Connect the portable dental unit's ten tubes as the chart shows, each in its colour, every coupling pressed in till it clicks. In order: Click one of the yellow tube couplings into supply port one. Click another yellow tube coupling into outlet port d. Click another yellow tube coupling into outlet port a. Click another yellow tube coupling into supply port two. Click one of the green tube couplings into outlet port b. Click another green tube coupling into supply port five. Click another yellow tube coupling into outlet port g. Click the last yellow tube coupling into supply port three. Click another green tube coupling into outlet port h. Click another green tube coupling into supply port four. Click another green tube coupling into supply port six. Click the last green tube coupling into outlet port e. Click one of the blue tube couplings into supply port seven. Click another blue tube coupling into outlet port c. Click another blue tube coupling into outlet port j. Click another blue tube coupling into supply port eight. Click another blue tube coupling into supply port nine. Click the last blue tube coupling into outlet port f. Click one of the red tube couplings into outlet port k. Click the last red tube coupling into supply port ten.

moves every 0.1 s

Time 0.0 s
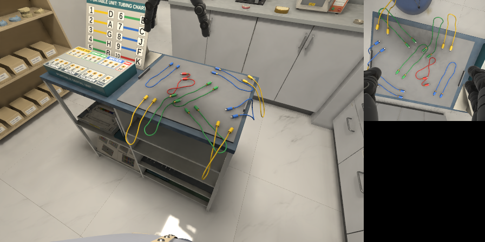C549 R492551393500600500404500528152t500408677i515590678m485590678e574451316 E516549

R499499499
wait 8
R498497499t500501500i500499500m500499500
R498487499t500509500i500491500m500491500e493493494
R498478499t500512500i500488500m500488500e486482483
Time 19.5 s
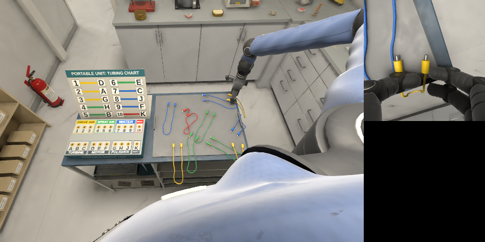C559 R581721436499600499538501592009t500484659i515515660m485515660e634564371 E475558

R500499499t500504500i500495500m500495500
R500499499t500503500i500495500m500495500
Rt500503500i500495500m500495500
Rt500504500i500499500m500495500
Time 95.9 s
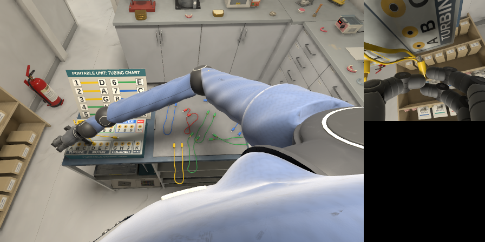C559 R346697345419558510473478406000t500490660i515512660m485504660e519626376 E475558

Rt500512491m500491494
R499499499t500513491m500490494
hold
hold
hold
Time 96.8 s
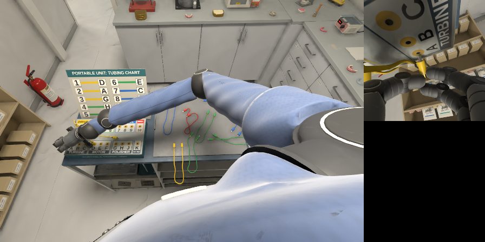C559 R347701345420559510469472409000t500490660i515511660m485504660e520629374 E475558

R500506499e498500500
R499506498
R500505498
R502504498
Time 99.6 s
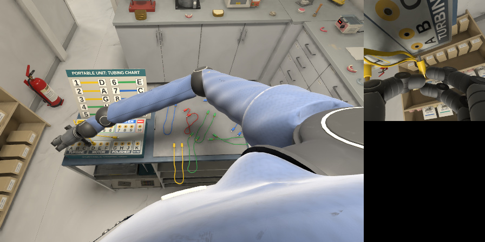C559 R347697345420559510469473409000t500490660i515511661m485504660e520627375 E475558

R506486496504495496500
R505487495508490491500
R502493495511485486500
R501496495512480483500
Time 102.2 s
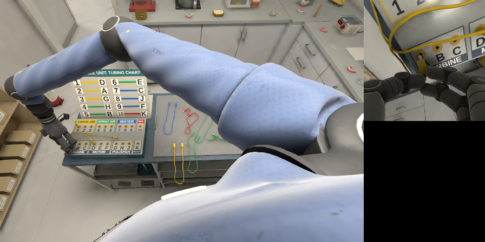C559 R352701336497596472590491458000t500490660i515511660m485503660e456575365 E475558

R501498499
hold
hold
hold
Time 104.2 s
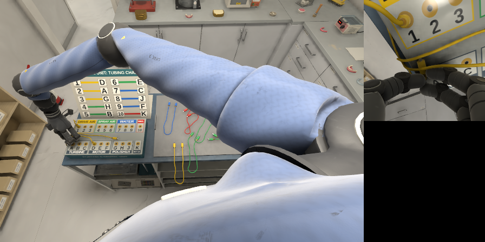C559 R350706346497596472590491458000t500490660i515512660m485503660e454577362 E475558

R502493485
R502490488
R502493493
hold
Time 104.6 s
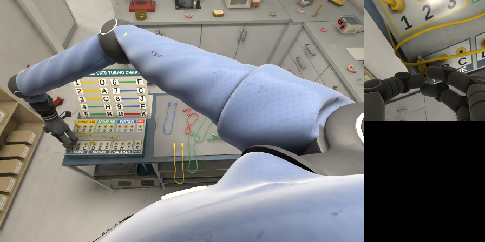C559 R351703341497596472590491458000t500490660i515512660m485503660e455576363 E475558

R500499499
hold
R500498499
R501492498500502501500
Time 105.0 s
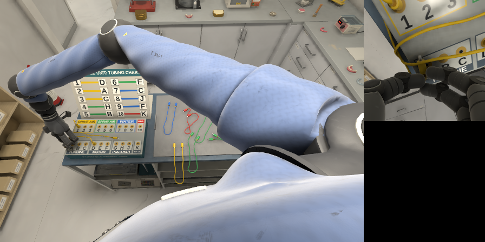C559 R351703341497596472590491458000t500490660i515512660m485503660e455576363 E475558

R502485496501505501500
R502486497502512503500
R502490497503520506500
R503492500502526508500
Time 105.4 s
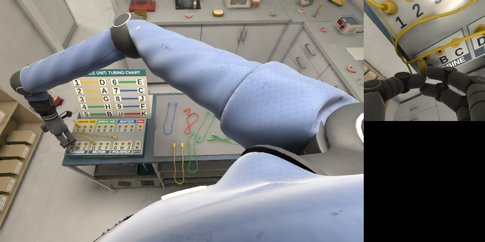C559 R351698341487596477581497442000t500490660i515512660m485503660e464576371 E475558

R502492500501529510500e545519526
R502493500499529511500e544522522
R501493500498529512500
R500494501496529513500
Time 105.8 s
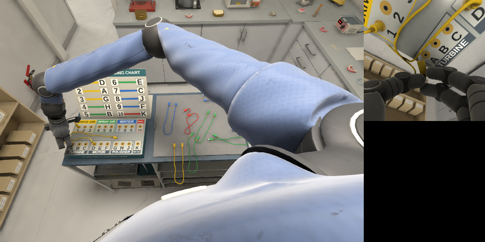C559 R351695341464592487548507412000t500490660i515511660m485503660e483585381 E475558

R500495502494528514500
R500496503493527515500
R499498503492526516500
R498500503490525517500e543543498
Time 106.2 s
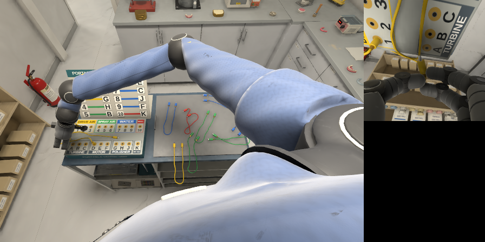C559 R350693343442581498507502400000t500490660i515511660m485503660e501601384 E475558

R497502502488524517500
R497503502488522517500
R498506500488520517500
R497509500490515515500
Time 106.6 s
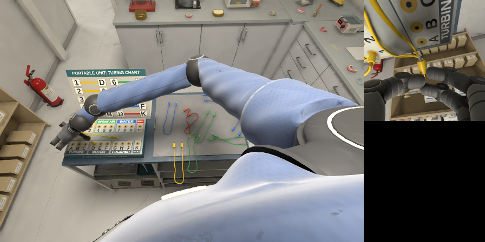C559 R348693345425566507474481405000t500490660i515511660m485503660e516620379 E475558

R496512499494509511500
R496509499497505506500
R498504498
R499501498
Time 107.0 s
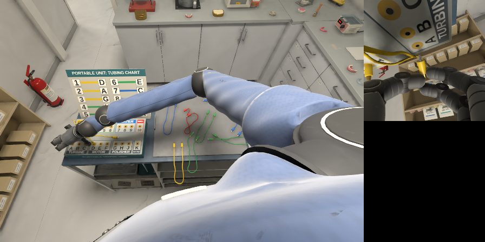C559 R347697346420559510468472409000t500490660i515511660m485503660e520628375 E475558

hold
hold
hold
hold
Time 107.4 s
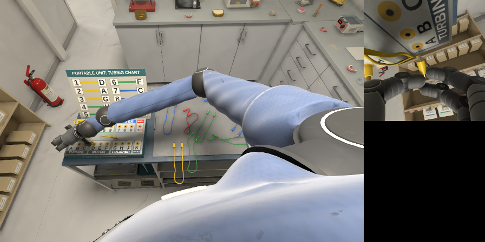C559 R347697346420559510468472409000t500490660i515511660m485503660e521628375 E475558

R498499498
hold
hold
hold
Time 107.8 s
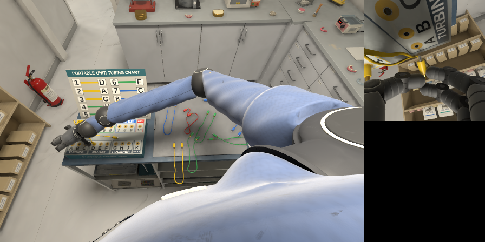C559 R347697345420559510468472409000t500490660i515511660m485503660e520628375 E475558

R501504499
R502508498
R502508498
R500507499e499501499
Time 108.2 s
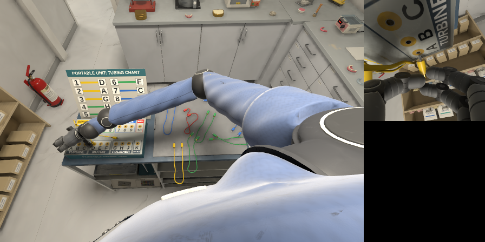C559 R347700345420559510468472409000t500490660i515511660m485503660e521630374 E475558

R500508499e498501499
R500507499e499502498
R500504498e500502498
R502502498e502501499
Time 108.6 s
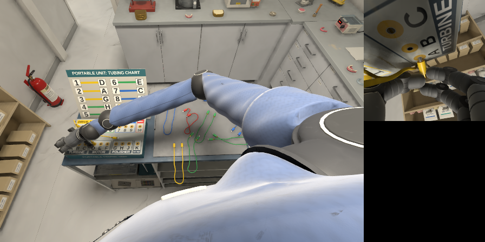C559 R347702345420559510468472409000t500490660i515512660m485503660e520630374 E475558

R505501497e504501501
R507499497
R509498496
R511499495
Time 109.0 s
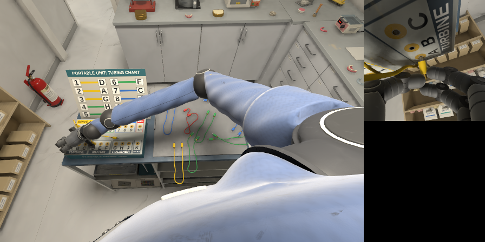C559 R350701345419558510468472409000t500490660i515512661m485503660e523630375 E475558

R511500495
R510500495t500507496i500494498m500496498
R507501495t500507495i500494497
Rt500508495i500493497m500495497
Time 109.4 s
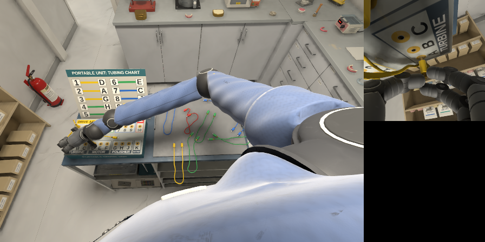C559 R352700345419558510468472409000t500490660i515512661m485503660e526630375 E475558

Rt500508494i500493496
Rt500509494m500494497
Ri500492496
R501504496t500510493m500494496
R500506496i500491495m500493496
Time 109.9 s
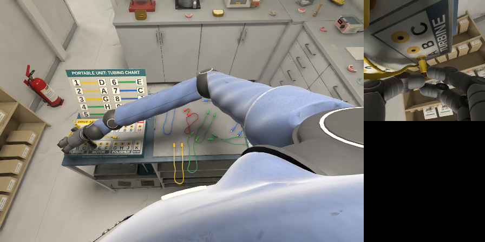C559 R352700345419558510468472409000t500490660i515512661m485503660e525630375 E475558

R501508496t500511493
R502509496
R502510496t500511492i500490494m500492495
R502510496t500512492
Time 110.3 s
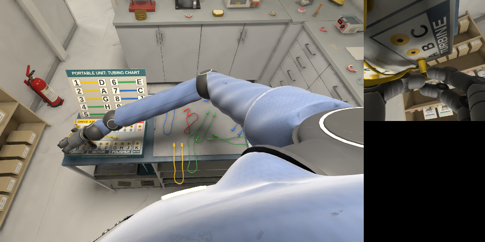C559 R352701345419558510469472409000t500490660i515512661m485503660e525630375 E475558

R502510496i500489494
Rt500513491m500491495
hold
Rt500514490m500490494
Rm500491494
R502503496t500507493i500493495m500497496
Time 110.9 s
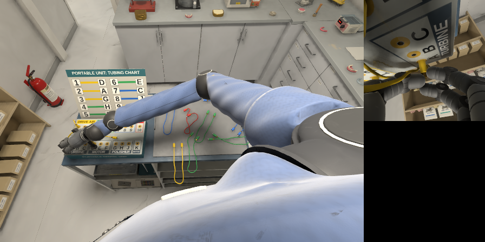C559 R352702345419558510468472409000t500490660i515512661m485503660e525631374 E475558

R502501496t500495497i500503498m500510499
R502499496t500487500i500509499m500518500
R503497497t500486499i500511500m500520502
R502496498500500500500t500486501
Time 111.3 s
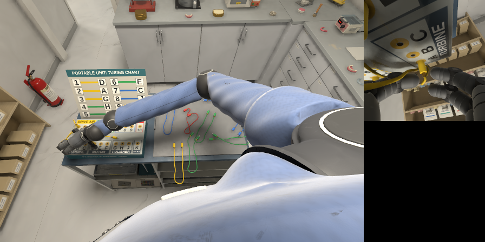C559 R353701344420559510468472409020t500478659i515520660m485520660e526631375 E475558

R502495498t500494499m500506500
R506490497t500499500i500501500m500501500e506494505
R511484497t500502500e510491508
R513481497
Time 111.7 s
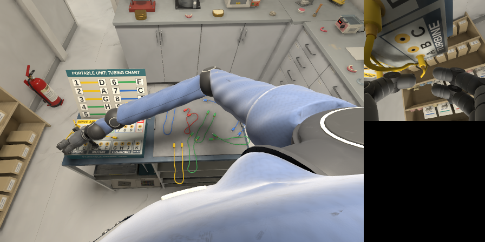C559 R357696343420559510468472409025t500475659i515523660m485523660e529628377 E475558

R511482497
R506489498
R501496499
hold
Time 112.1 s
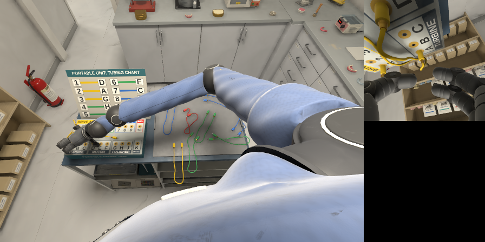C559 R359693343420559510468472409025t500476659i515523660m485523660e531627378 E475558

hold
R508495502501499497500
R517490506501498494500
R522489508501497487500
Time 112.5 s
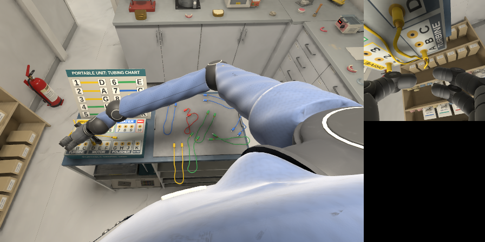C559 R364691345423564509468475408025t500476659i515523660m485523660e533624380 E475558

R524492509502495480500e483463519
R524494509503494477500e471457519
R526498509503493474500
R529500509502492472500
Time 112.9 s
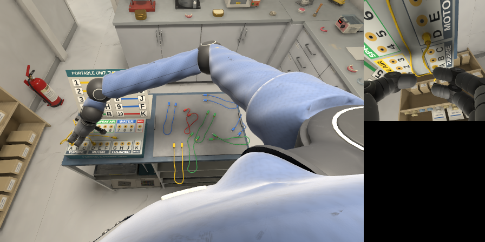C559 R376689349447585506472489405025t500476659i515523660m485523660e524608387 E475558

R531502510501491470500
R532506510500490469500e446454503
R530508508499491470500e441447500
R524511507499492473500e444450496
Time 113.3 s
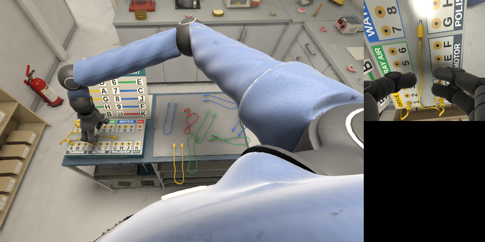C559 R390694353485599501484499401025t500476659i515523660m485523660e505589390 E475558

R515514505499494480500e455463493
R508514502499497488500e467478492
R504507500500499494500
hold
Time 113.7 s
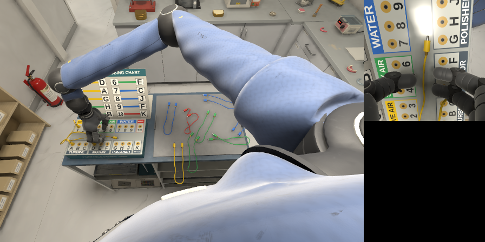C559 R395699355499600500488500401025t500476659i515523660m485523660e493578388 E475558

hold
hold
R505505497e500495501
R512511496500501500500e502491503
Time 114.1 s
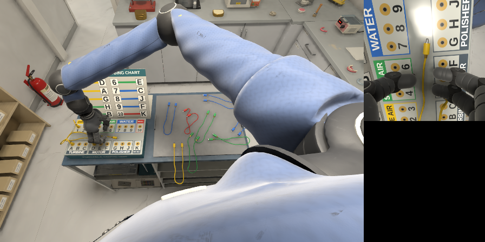C559 R396700354500600500488500401025t500476659i515523660m485523660e492577387 E475558

R516514496e507497504
R517515497500501500500
R510514498
R503512499
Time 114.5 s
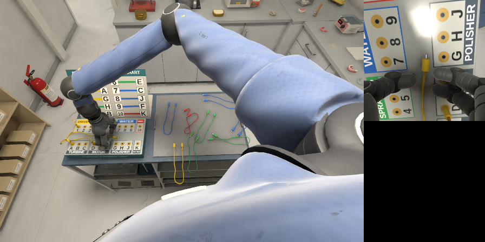C559 R402707354500600500486500401025t500476659i515523660m485523660e494578389 E475558

R500509498
R500505498
hold
R500500499
hold
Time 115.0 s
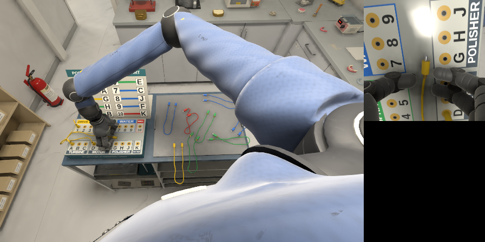C559 R402709354500600500486500401024t500476659i515523660m485523660e495580388 E475558

hold
Rt500504500i500495500m500495500
hold
Rt500504500
Rt500504500i500495500m500495500
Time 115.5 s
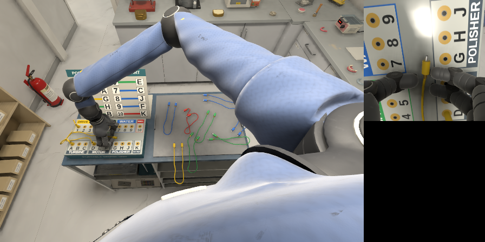C559 R402709354500600500486500401017t500479659i515519660m485519660e495580388 E475558

Ri500495500m500495500
Rt500503500i500495500m500495500
Rt500504500i500495500m500495500
Rt500504500i500501500m500495500
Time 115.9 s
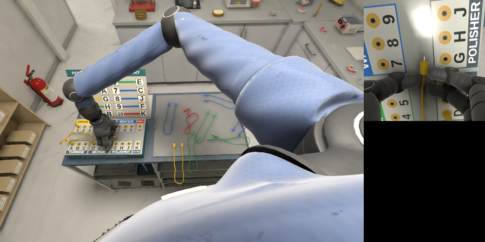C559 R402709354500600500486500401010t500482659i515514660m485514660e495580388 E475558

Rt500504500m500495500
Rt500504500m500495500
Rt500504500i500501500m500496500
Rt500505500m500497500
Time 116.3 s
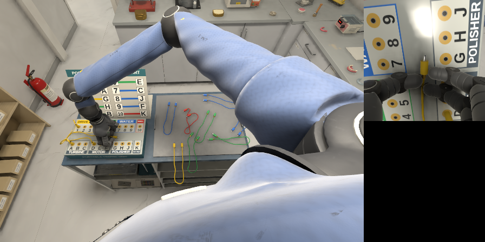C559 R402709354500600500486500401004t500486659i515515660m485509660e495580388 E475558

Rm500495500
Rt500505500m500495500
Rt500500499m500499499
Rt500505496i500495498m500496497
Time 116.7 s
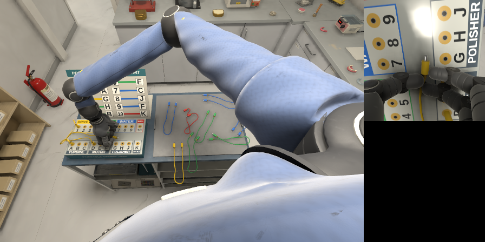C559 R402709354500600500486500401001t500488659i515516660m485507661e495579388 E475558

Rt500509494i500491496m500493495
Rt500513492i500489495m500490494
R499498499t500512493
R499496499
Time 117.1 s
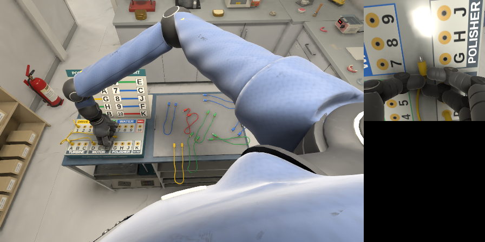C559 R402709354500600500486500401000t500490658i515512659m485506659e495580388 E475558

R500493498
R500491498
R500487499
R500483499
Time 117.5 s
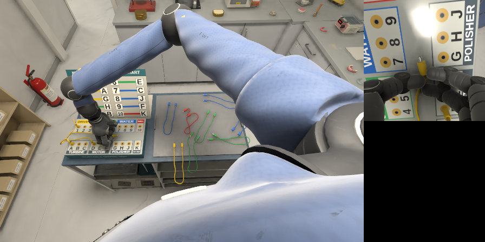C559 R402705353499600500486500401000t500490658i515512659m485506659e495577389 E475558

R500482499
R499483499
R499488499
hold
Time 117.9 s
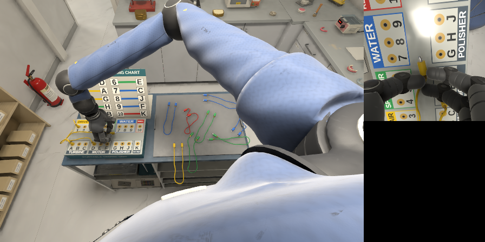C559 R402699354499600500486500401000t500490658i515512659m485506659e496574390 E475558

hold
hold
hold
R497486499500500501500
R492472499499500502500
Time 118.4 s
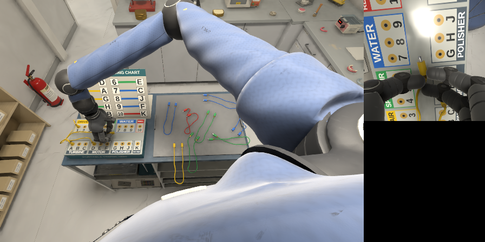C559 R402697353499600500486500401000t500490658i515512659m485506659e496573390 E475558

R486462500498500505500e507480506
R479456501498500508500e510478507
R473452502497500509500e509479506
R467450503497499510500t500508496i500495498m500493497
